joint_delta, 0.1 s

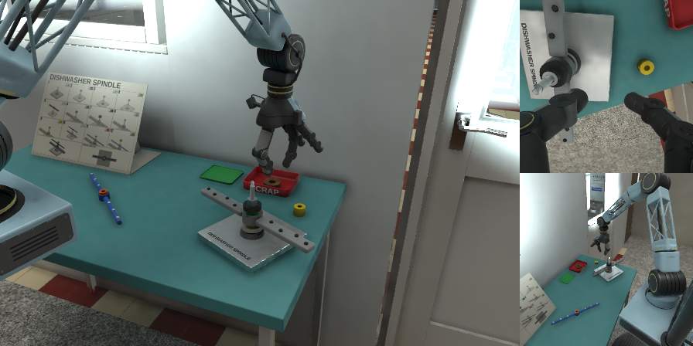R joints 47 34 32 106 -23 46 6, 654 -247 189, 1 0 -100, 99 -17 1, 42, tips 0 -34 176, 30 123 158, 0 32 178, -30 124 157. Torso joints 521. Camera -197 -794 669, 73 52 -45, 58 -81 1

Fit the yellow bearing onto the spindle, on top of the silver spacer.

R462561475440480497513501t500500500i500502499m500500500r500500500
